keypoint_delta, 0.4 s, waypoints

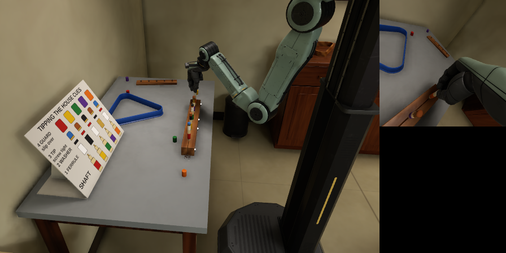R 28 629 1299, -1 100 0, -32 0 95, 3, tips 19 42 148, 29 60 147, 9 67 150, -13 50 70. Base. Camera 767, 0 55 83, 100 -1 0

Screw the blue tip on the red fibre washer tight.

R500500500492500506509500499t502522492i499496499m499487494r499502497 B500500500
